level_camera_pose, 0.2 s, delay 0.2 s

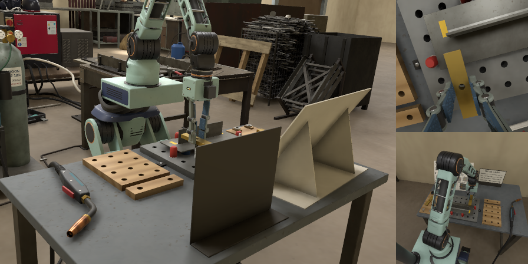R 24 394 1187, 0 100 0, 75 0 67, 27. Base. Camera 488, 2 31 95, 100 -7 0
R506598547500600500575500567027 B500500500

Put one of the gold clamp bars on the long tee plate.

R506601547500600500574500567000
